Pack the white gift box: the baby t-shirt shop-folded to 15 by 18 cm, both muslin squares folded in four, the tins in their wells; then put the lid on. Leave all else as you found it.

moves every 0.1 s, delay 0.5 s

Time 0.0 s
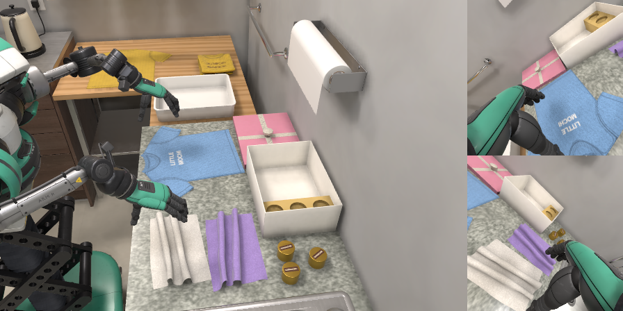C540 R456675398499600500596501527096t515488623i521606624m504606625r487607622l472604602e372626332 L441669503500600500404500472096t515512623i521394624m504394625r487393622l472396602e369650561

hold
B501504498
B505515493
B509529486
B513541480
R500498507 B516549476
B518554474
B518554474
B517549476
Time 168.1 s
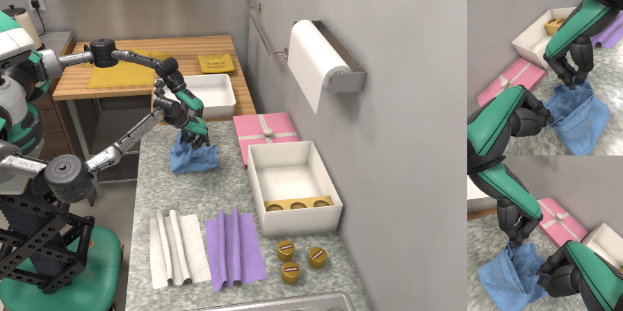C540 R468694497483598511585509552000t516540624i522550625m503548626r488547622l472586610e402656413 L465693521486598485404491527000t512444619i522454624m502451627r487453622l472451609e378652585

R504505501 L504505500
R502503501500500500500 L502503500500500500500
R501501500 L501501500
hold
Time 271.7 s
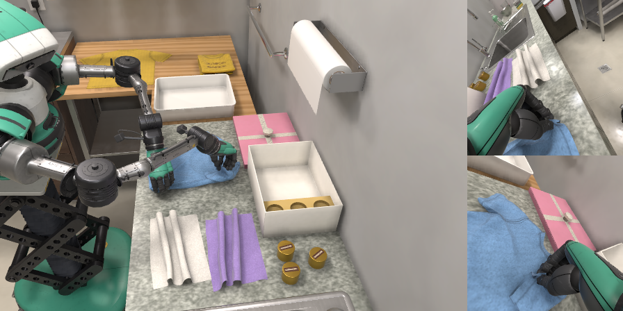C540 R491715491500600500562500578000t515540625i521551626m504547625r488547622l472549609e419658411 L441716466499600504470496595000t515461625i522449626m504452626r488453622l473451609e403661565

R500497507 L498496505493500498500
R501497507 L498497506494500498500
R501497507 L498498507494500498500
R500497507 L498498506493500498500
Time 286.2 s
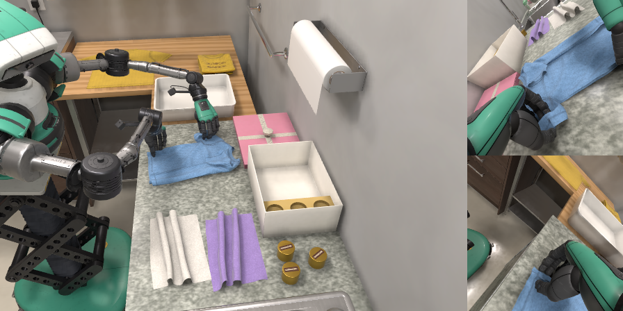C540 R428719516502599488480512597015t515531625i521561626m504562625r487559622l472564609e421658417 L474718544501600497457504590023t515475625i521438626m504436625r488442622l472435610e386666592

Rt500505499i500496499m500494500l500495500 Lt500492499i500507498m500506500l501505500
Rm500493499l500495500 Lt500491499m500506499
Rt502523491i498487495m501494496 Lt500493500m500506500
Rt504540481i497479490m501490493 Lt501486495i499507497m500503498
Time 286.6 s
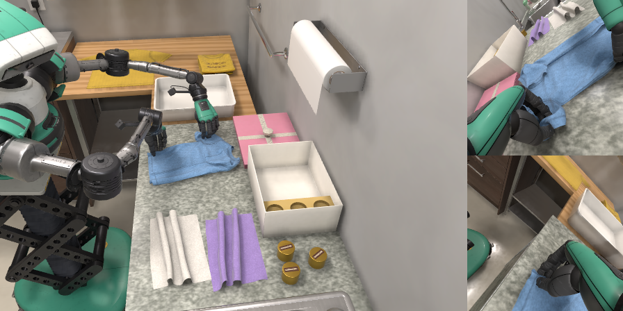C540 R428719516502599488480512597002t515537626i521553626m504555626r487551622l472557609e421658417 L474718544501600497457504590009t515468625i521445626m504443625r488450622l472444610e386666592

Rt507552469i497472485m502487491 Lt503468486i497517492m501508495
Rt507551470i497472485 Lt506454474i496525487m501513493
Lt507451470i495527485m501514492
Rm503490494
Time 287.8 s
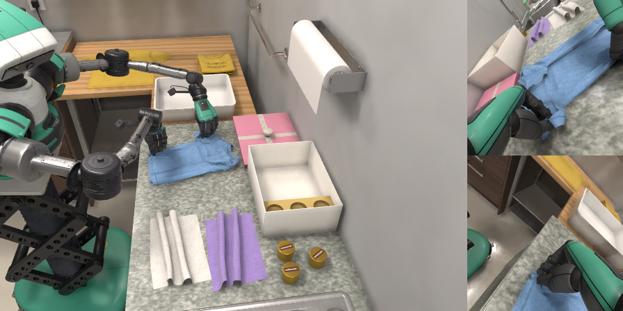C540 R428719516502599488480512597000t516540626i522553626m504549625r487547622l472549609e421658417 L474718544501600496457504590000t515462625i522450626m506450626r488453621l473451610e386666592

L501501499
R500501500 L501501498
hold
L501501499
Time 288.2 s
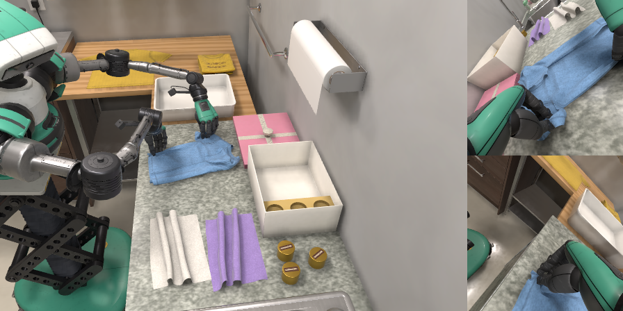C540 R428719516502599488480512597000t515540626i522553626m502547624r487547622l472549609e421658417 L474718543501600496457504590000t515462625i522450626m506450626r488453621l473451610e387666592

L501501499
hold
hold
hold
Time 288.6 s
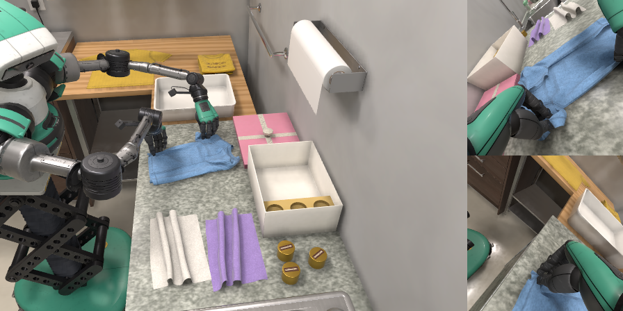C540 R428719516502599488480512597000t515540626i522553626m502547624r487547622l472549609e421658417 L475718542501600496457504590000t515462625i522450626m506450626r488453621l473451610e387666591

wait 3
R500500500501500500500 L500500499
R500499499502500500500 L500498499
R501497499503500500500 L501495498501500500500
R501495499503500501500 L501492497
R501494498504500501500 L501490496501501500500e503492499
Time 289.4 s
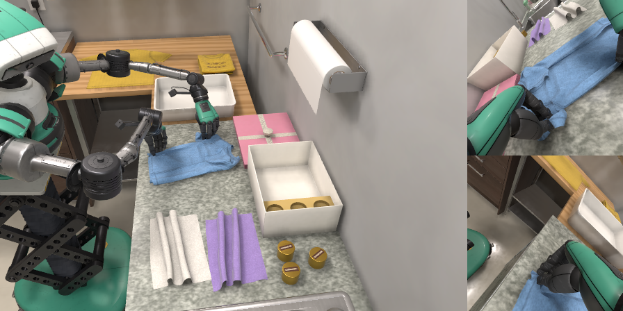C540 R428719516502599488480512597000t515540626i522553626m502547624r487547622l472549609e421658417 L475718542501600496457504590000t515462625i522450626m506450626r488453621l473451610e387666591

R501494497506499501500 L501488496501501500500
R501493497507499501500 L502488494502501501500
R501493497507500502500 L502489493
R501495496507500502500 L502490492502501501500
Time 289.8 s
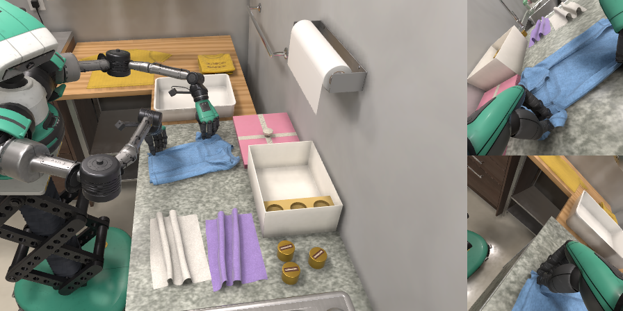C540 R428718516502600491479509597000t515540626i522553626m502547624r487547622l472549609e420658415 L475717541501600497457503590000t515462625i522450626m506450626r488453621l473451610e388666591

R501496496507499502500 L502491492502501501500
R502496495508499502500 L503493490502502501500
R502497494508499502500e494505487 L503493490502502501500
R501497494507499502500 L503493488503502501500m499514492
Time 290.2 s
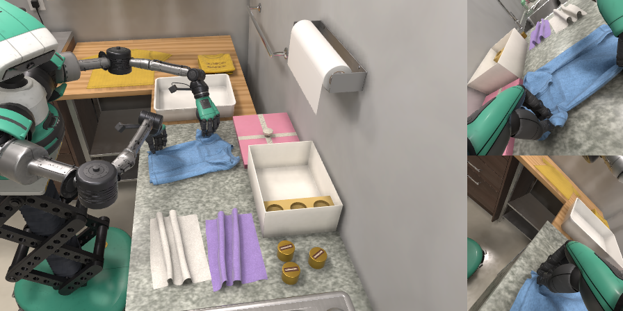C540 R428715515501600500478500598000t515540626i522553626m502547624r487547622l472549609e419660411 L476712539500600499458501591000t515462625i522450626m506450626r488453621l473451610e389663590

R501497493507500502500 L504494488503503501500
R502498493508500502500 L504495487503503501500
R502499493508500502500 L504496487503503501500
R502499493507500502500 L504497488503503501500
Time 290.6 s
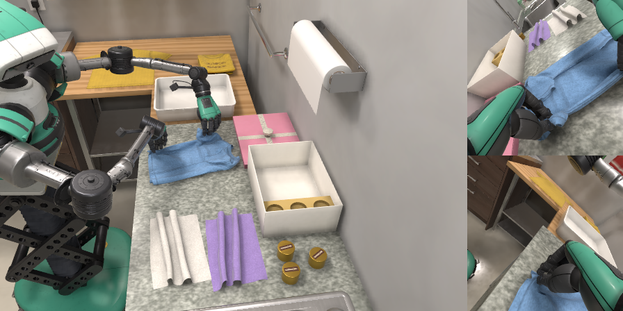C540 R429713514497599511478488597000t515540626i522553626m502547624r487547622l472549609e416663406 L477709535499600502460498592000t515462625i522450626m506450626r488453621l473451610e392661587

R502499493507499502500 L504498488503502501500
R502501492507499502500 L504500487503502500500
R502502492507500502500 L504501487503503501500
R502502492508500502500 L504503487503503501500
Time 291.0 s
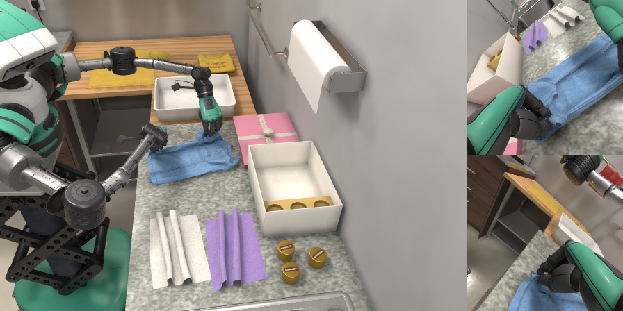C540 R429713511495597522477477595000t515540626i522553626m502547624r487547622l472549609e413666400 L479706530497600507464493593000t515461625i522450626m505450626r488453621l473451610e396659581

R502503492508499502500 L504505487503503500500
R503505492507499502500 L504508487503503500500
R503505492507500502500 L504508488503503501500
R502505493506500501500 L503509488502503501500
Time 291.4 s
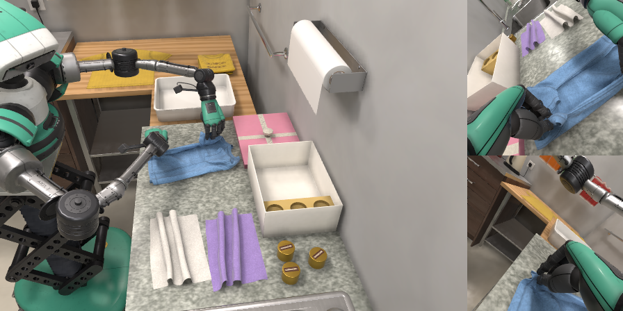C540 R430712509492595531477468592000t515540626i522553626m502547624r487547622l472549609e409670395 L480706525496599510467489594000t515461625i522450626m505450626r488453621l473451610e400657575

R502505493506500501500 L503508489502502500500
R502504494505500501500 L503508491502502500500
R501504495504500501500 L503507493502502500500
R500503497503499501500 L502505494
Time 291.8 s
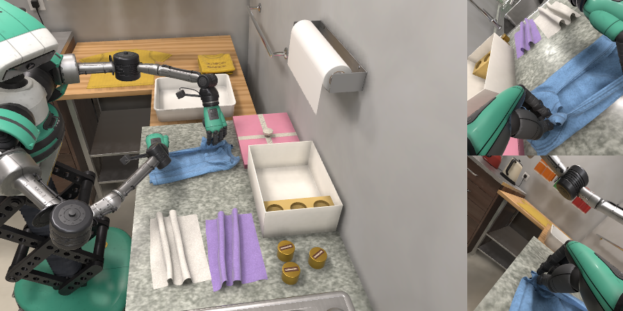C540 R431714505489589543478455587000t515540626i522553627m502547624r487547622l472549609e405675392 L482709519496599516472484595000t515461625i522450626m504450626r488453621l473451610e403657567

R500502498 L501503496501501500500
R500501499501500501500
hold
R500500500500500500500
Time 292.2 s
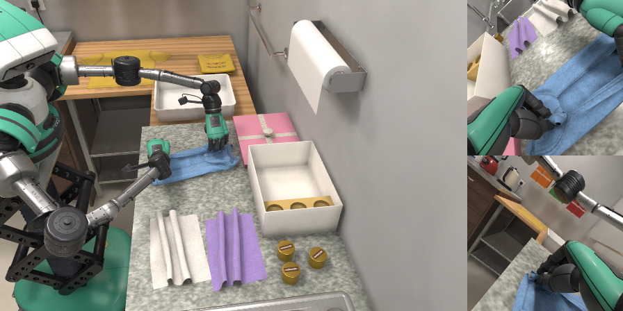C540 R432715503488585551479448583000t515540626i522553627m502547624r487547622l472549609e401679390 L484713515495598519476481595000t515461625i522450626m504450626r488453621l473451610e405658559

hold
hold
hold
R500500500499500500500t506543475i497474487m503493495r500502500l500502500 L500500499499500500500t506457475i496524487m500511493r500498501l499499500
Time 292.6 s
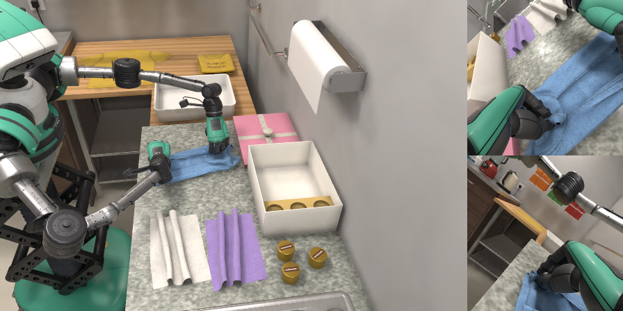C540 R432716502486584553479445581000t515540626i522553627m502547624r487547622l472549609e400680390 L484714514495598520477479595000t515461625i522450626m504450626r488453621l473451610e406659556

R500499500t502522489i498491496m502503499r500508500l499507501 L500500499497500500500t503477489i498508495m500500497r499490501l498492501
R500499500498500499500t500496498i499507499m500515501r499518500l499516501 L501499499496500499500t501503498i499488501m501487500r499484501l498484501
R500499500497500499500t499485499i499513500m499516501r500514500l500518500e503492499 L501499499495500498500t501513500i499485500m501485501r499483500l500483500e498500507
R500498500497500499500t499482500i500516499m499517501r501509499 L500499498494500499500t501518500i499484499m502484500r501489499l501490499
R499498500497500499500t499486500i500510499m500510500r501507500 L500499499494500499500t500513501i500491499m501492500r501493499l501494499
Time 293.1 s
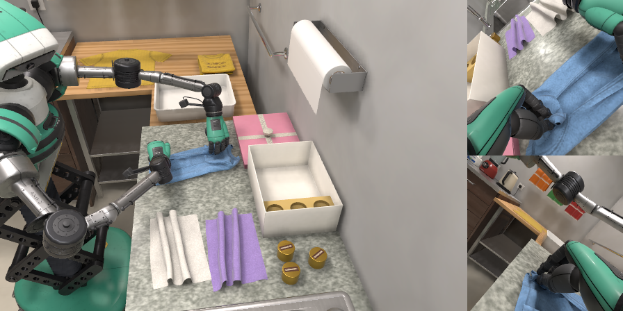C540 R432716502486584553479446581000t515540626i522553627m502547624r487547622l472549609e400680390 L484714514495598520477480595000t515461625i522450626m504450626r488453621l473451610e406659556

R499498500t500496500i500502499m500503500l501503499 L500501498495500499500t500504500i500497499m501497500r501497500l501496499
R500498500498500500500m500499500 L501500498495500498500i500501500
R500498500497500500500r500501500 L501500499495500499500
L500499499
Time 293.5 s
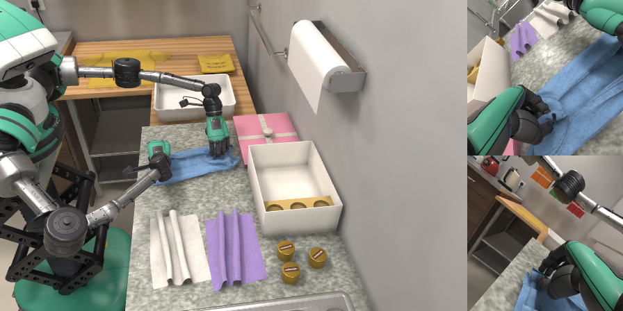C540 R432716502487586550478449583014t515534624i521563626m504563625r487562622l471566610e401679390 L485714513497599514477486596013t515466624i521438626m503437625r487437622l471435610e405659557

L499500499498500500500
hold
hold
L500499500
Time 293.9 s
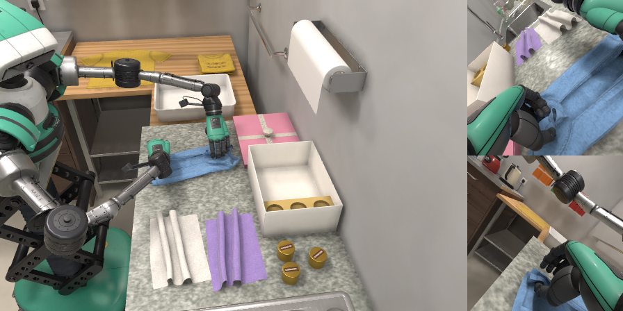C540 R432715502488587547478451585028t515525624i521568625m504568625r488568622l472570609e402677390 L485714512499600507477493597027t515474624i521432625m504432625r488432622l472430609e405661560

hold
hold
R500500499 L500500500499500499500
R500500499499500499500 L500500499498500499500
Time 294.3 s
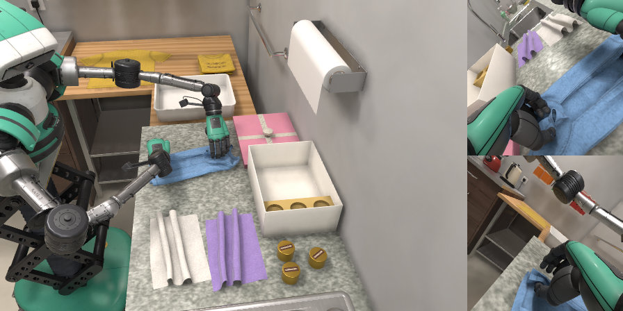C540 R432715502488588546478453585027t515526624i521568625m504568625r488568622l473570609e403676390 L485714511499600503477497597026t515474624i521433625m504432625r488432622l472430609e404662561

R500499499 L500500498496500499500
R501498498498500499500 L501499497495500499500
R501498496497500499500 L502500495493500498500
R501496494497500499500 L502500493492500498500
R502493492496500499500 L503500490491499498500
R503490491494501499500 L504499487491500498500
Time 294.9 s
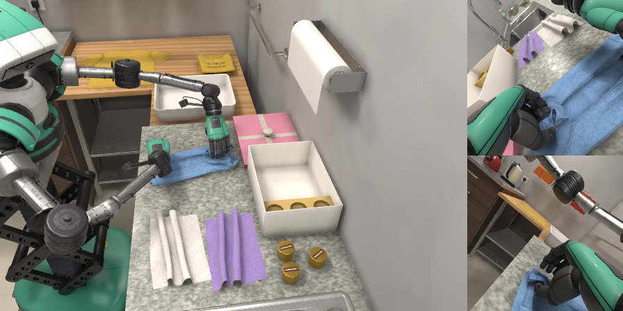C540 R432715501488588545478453586027t515526624i521568625m504568625r488568622l473570609e403676390 L485714511500600501477498597026t515474624i521433625m504432625r488432622l472430609e404662561

R504484489493503499500 L504496488492500498500
R505479488492505498500 L503493490495499498500
R505479490492506498500 L501489494498498499500
R506483491493507499500 L499486499501497500500
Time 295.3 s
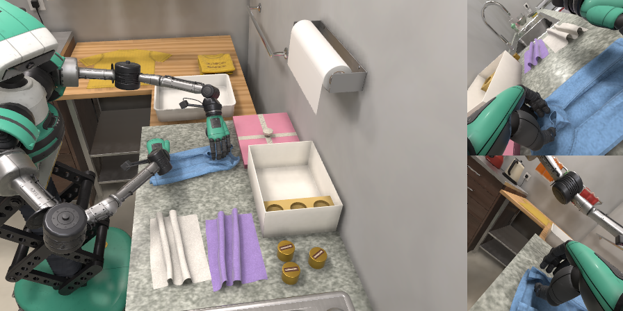C540 R433714499490591541477458588027t515526624i521568625m504568625r488568622l473570609e403674389 L486714508502599490477510597026t515474624i521433625m504432625r488432622l472430609e403665562

R507485492493509499500 L497483502502496501500
R508486493493510499500 L496481502503494501500e498488517
R508488494494510500500e500485496 L495480502503493501500e497486518
R507489493495510500500 L494481503503493501500
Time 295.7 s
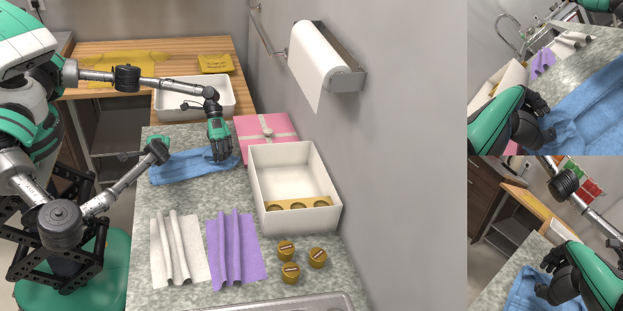C540 R435707494494595531481468593027t515526624i521568625m504568625r488568622l473570609e403668386 L488712503505598481476520595026t515474624i521433625m504432625r488432622l472430609e403667560

R506489491496511500500 L494484504502492501500
R505491490496511500500 L493487505501492501500
R505492490497510500500 L491488508501492501500
R505492490497510500500 L489488511502491501500
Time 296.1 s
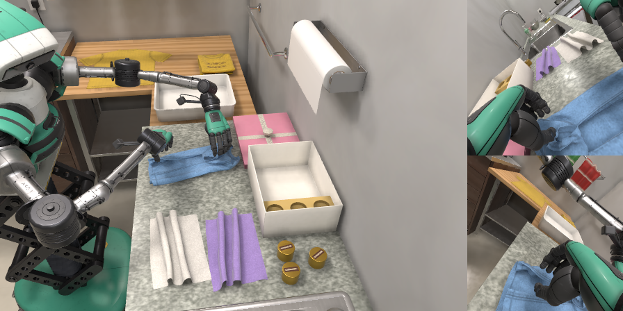C540 R439701490499598522494478597027t515526624i521568625m504568625r488568622l473570609e402662384 L487704503505599484469517594026t515474624i521433625m504432625r488432622l472430609e403663565

R504493490497510500500 L486489514502490501500
R504493489497511500500 L484490517501490501500
R504494489498511500500 L482491519501490501500
R504494489498510501500 L481492520501489501500
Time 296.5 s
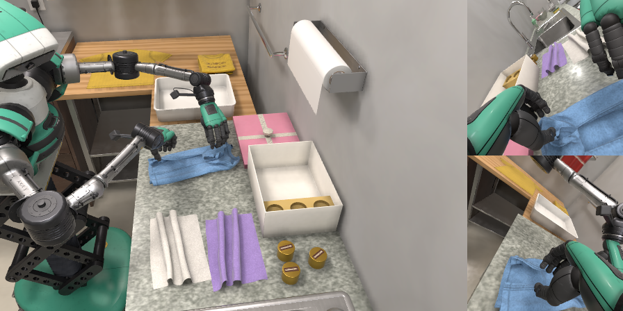C540 R442697486502599516510484598027t515526624i521568625m504568625r488568622l473570609e401657382 L484698505506599488458514590026t515474624i521433625m504432625r488432622l472430609e401659573

R503496489498510501500 L482493519501489501500e481489524
R502496490499509500500 L483494519501490501500
R501497491499508500500 L484495517500491501500
R501498492499507500500 L486496514500493501500
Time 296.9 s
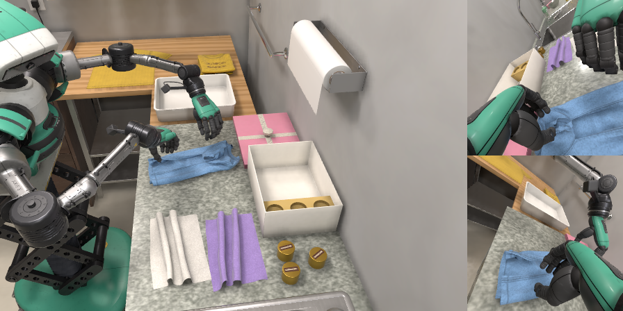C540 R444694481503599511526488596027t515526624i521568625m504568625r488568622l473570609e398654379 L478693512506599491444511582026t515474624i521433625m504432625r488432622l472430609e395656583

R501499494499505501500 L490498511501495501500
R501500496500503501500 L494499507501496501500
L497499503
L499499501
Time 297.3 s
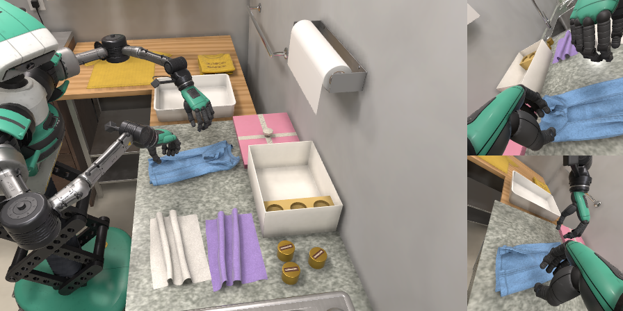C540 R445692477504600509540490591027t515526624i521568625m504568625r488568622l473570609e395653376 L470690521507600493432510572026t515474624i521433625m504432625r488432622l472430609e387652594

hold
hold
R499499502t500495500i500505500m500506500r500506500l500505500 L500500500t500496500i500504500m500505500r500505500l500505500
R499499504500501500500t500489500i500511500m500511500r500511500l500509500 L501500500500501500500
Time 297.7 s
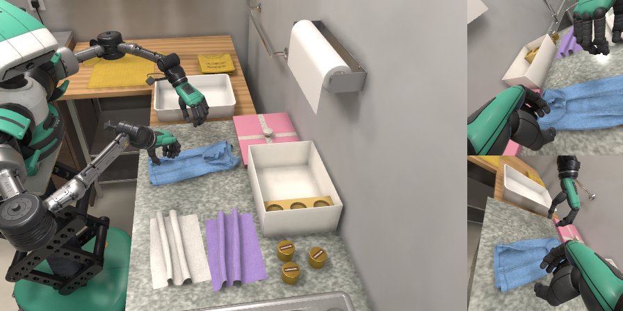C540 R445692474504600508546491588027t515526624i521568625m504568625r488568622l473570609e393652375 L466690525507600494426509567026t515474624i521433625m504432625r488432622l472430609e382651599

R498500507500502500500t500488500i500512500m500512500r500512500l501509500 L501501500t500496500i500504500m500505500r500505500l500505500
R497500510499503500500l500506500 L501501500500502501500t500496500i500504500m500504500r500503500l500504500
R496500513499503500500l500505500e508496506 L502502500501503501500i500501500m500501500
R496500514500504500500 L503502500501503501500t501485495i500508497m500504498
R496501516500505500500 L503502500501503501500t500499500i500501500m500501500
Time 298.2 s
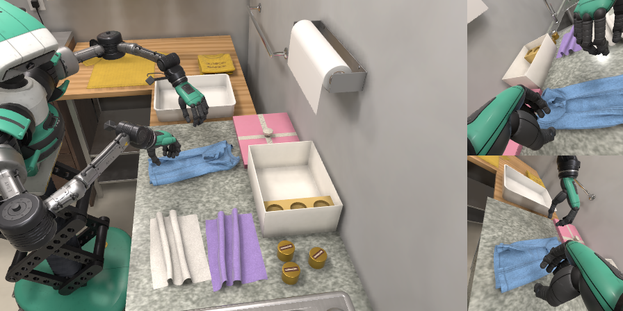C540 R445692475504600508546491588032t515524624i521570625m504571625r488571622l473573609e394652375 L466689525507600494426509567022t515472624i521435625m504435625r488435622l472432609e382651599

R495503518500505500500 L503503500501504501500t501490497i500506499m500504499
R495503520499506500500 L504504500502505501500t499506503i500497502m500499501
R495503521499506500500 L504504500502505501500t500498500i500501500m500501500
R494503521500507500500 L504505500502505501500t499507502i500497501m500498501
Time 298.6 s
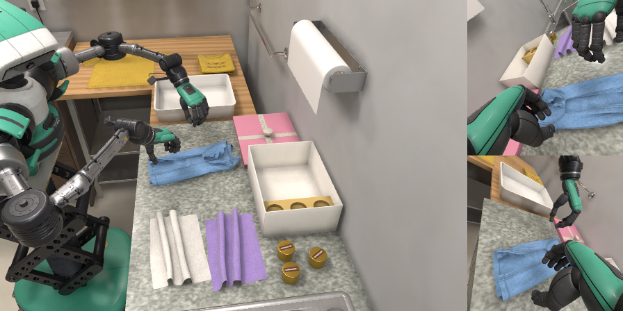C540 R444692479504600507550492586052t515514624i521580625m504580625r487581622l473582609e396652377 L467690525505600495429507570014t515467624i521439625m504439625r488439622l472437609e383651598

R494505520500507501500 L504506499502505501500
R494506520499507501500e515498518 L504507499502505502500
R495506520499508500500 L504507499502505502500i500499500
R495506519499508500500 L505507499502505501500
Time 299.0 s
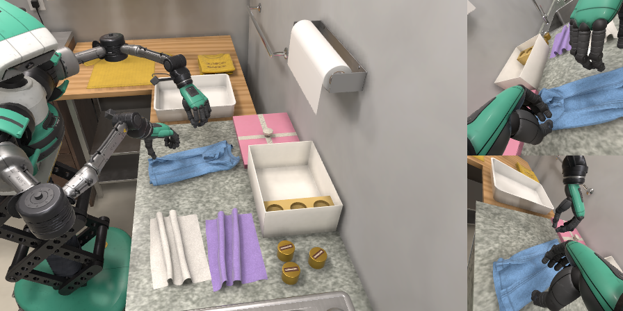C540 R442693487504600505557493582052t515513624i521580625m504581625r487581622l473583609e402652382 L468692525503600497433504574005t515462623i521442625m504441625r488439622l472437609e385651596

R495507518500508501500 L505507498502506501500
R495507517500508501500 L504508498503506502500
R495507516499508501500 L504509498503506502500
R495507515499508501500 L504509498503506502500
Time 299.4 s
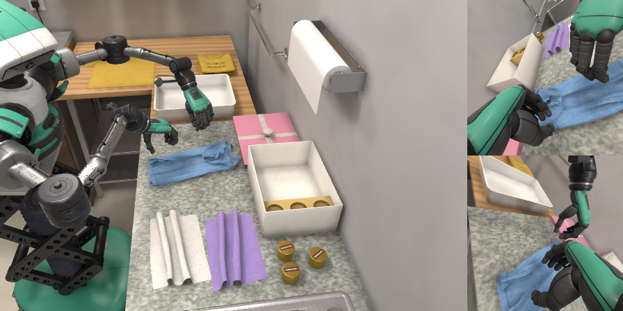C540 R440695495504600504565494576052t515513624i521580625m504581625r487581622l473583609e409652390 L470694525501600499438501579011t515466624i521440625m504440625r488439622l472437609e388652593

R495508515499508501500 L504509498503506502500
R495509515499509501500 L504510497503506502500
R495510515500510501500 L504512496504507502500
R495512514500511501500 L505513494504508501500
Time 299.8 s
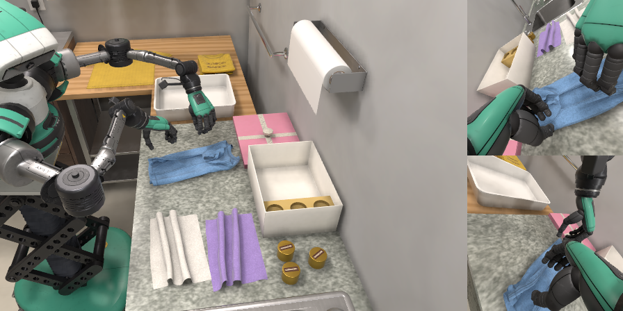C540 R438699504503600503575496566052t515513624i521580625m504581625r487581622l473583609e414653399 L472698524498600504446496584012t515467624i521440625m504440625r488439622l472437609e391654589

R495513513499511501500e506504524 L505514492504508501500
R496514511499509501500e505503521 L504514491504506501500
R497514508499507501500 L504513491503505501500
R498515503500504500500 L505513489502503501500e508501484
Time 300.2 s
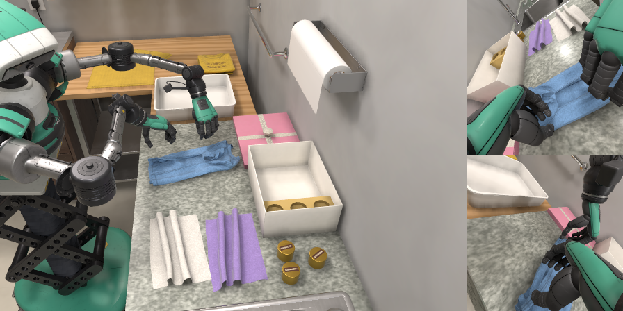C540 R436702510502600501582498557052t515513624i521580625m504581625r487581622l473583609e419654409 L474702524495600508454491588012t515467624i521440625m504440625r488439622l472437609e395655584

R501515497500502500500 L506511487501501500500
R503514489 L506509483
R505511484 L505508481
R506508481 L505505482
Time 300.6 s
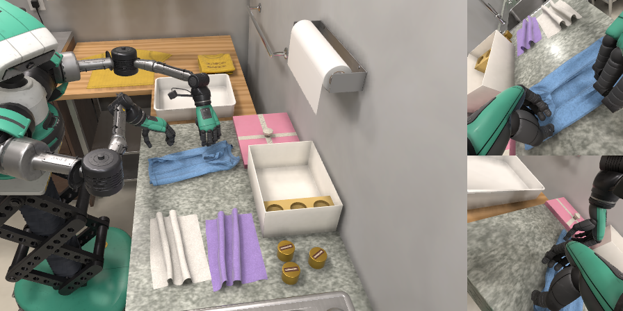C540 R434709516500600500590500543052t515513624i521580625m504581625r487581622l473583609e421656419 L476709520494599515465484592012t515467624i521440625m504440625r488439622l472437609e399657576

R507505480 L505502484
R507503480 L505500485
R507501481e494496481 L505500486
R507500484e495494484 L504501487
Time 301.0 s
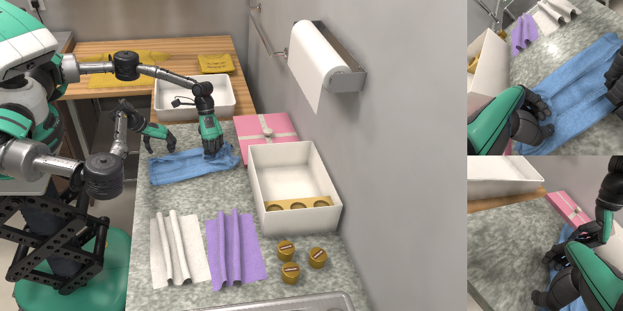C540 R435715513500600500592500540052t515513624i521580625m504581625r487581622l473583609e421660419 L478714514494599516467483593012t515467624i521440625m504440625r488439622l472437609e402658569

R508500488 L504501488
R510500491 L504501489
R511500494 L503500490
R511499496 L502500492
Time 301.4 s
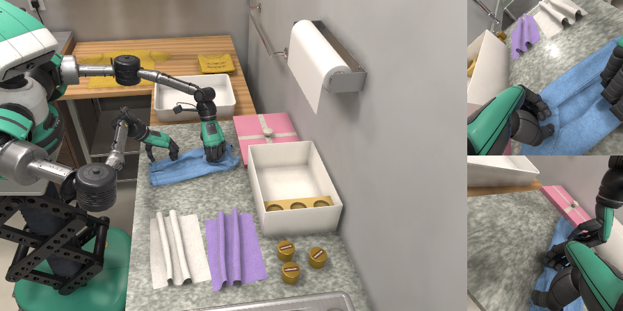C540 R438717505500600500592500540052t515513624i521580625m504581625r487581622l473583609e418661410 L481715507494599516467483593012t515467624i521440625m504440625r488439622l472437609e404659562

R509499498 L502500494
R507499499 L502500495
R505500499 L501500497
hold
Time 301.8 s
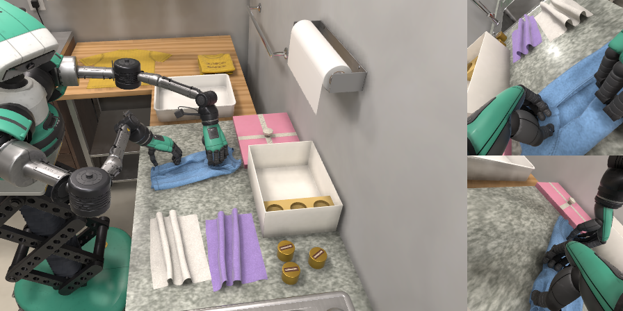C540 R442717500499600500592500540052t515513624i521580625m504581625r487581622l473583609e416659404 L482716502494599516467483593012t515467624i521440625m504440625r488439622l472437609e406659555

hold
L500500500
hold
L500498499
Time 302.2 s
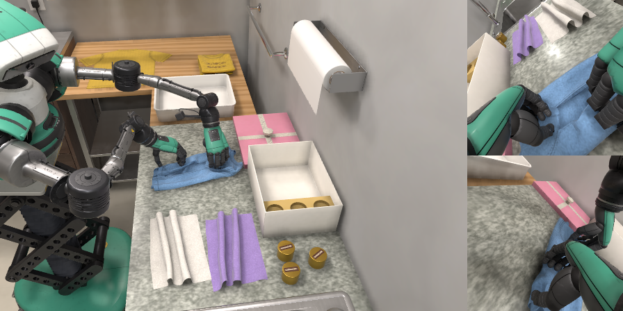C540 R446717499499600500592501540052t515513624i521580625m504581625r487581622l473583609e416659403 L483716499494599516467483593012t515467624i521440625m504440625r488439622l472437609e406659552

R500500500 L500491499498499499500
R501501500 L500484499495498498500
R500502500 L499478501494496498500
R500503500 L498475503494493498500e496490523
L498476507495491498500
R499501500 L496478511495489498500
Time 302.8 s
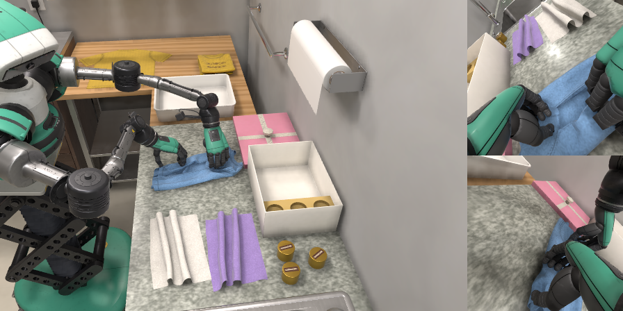C540 R446717499500600500592500540052t515513624i521580625m504581625r487581622l473583609e416659403 L483716499494599516466483593012t515467624i521440625m504440625r488439622l472437609e406659551

R499502500 L494481516496487498500
R500502500 L492483521497486498500
L490487525498484499500
L490490527498483499500
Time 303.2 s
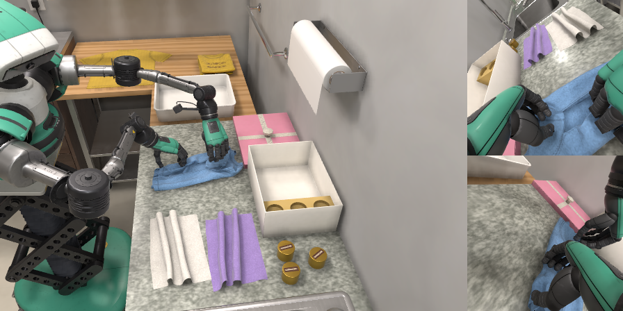C540 R446718499500600500592500540052t515513624i521580625m504581625r487581622l473583609e416659403 L483707499496600508460491591012t515467624i521440625m504440625r488439622l472437609e405656559

L491494524499486500500e485491526
L493498518500489500500
R500501500 L497500510
R500501500500500500500
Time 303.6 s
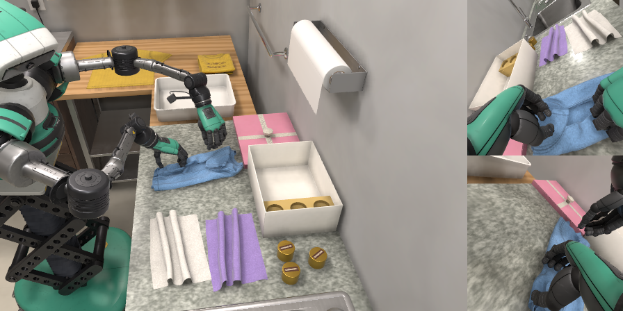C540 R446719499500600500592500540052t515513624i521580625m504580625r487581622l473583609e416660403 L482699504499600502446497584012t515467624i521440625m504440625r488439622l472437609e401653573

hold
hold
L500499501500499500500
R499501502m501500501 L499499502
